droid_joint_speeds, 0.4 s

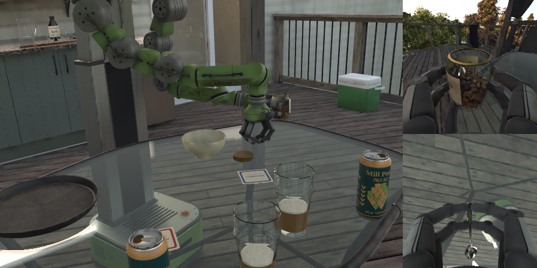R joints -28 36 23 33 144 111 -70, 579 73 -4, 0 1 -100, -46 -89 0, 4, tips 18 -11 129, 18 10 129, -18 10 129, -18 -9 129. L joints -1 -31 29 91 99 34 -24, 551 302 74, 88 44 -17, 45 -89 0, 66, tips 19 41 146, 18 -42 146, -18 -42 146, -18 40 146. Torso joints 605. Camera 1283 -1107 518, -60 73 -33, 78 62 -5

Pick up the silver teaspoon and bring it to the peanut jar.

[0.00, -0.08, 0.14, 0.05, -0.08, 0.16, -0.08, 1.00, 0.000, 0.000, 0.000, 0.000, 0.002, 0.003, 0.000, -0.001, 0.002, 0.000, 0.000, 0.000, 0.00, -0.01, 0.00, 0.01, -0.01, 0.00, 0.01, 0.59, 0.000, 0.000, 0.000, 0.000, 0.000, 0.000, 0.000, 0.000, 0.000, 0.000, 0.000, 0.000, 0.001]
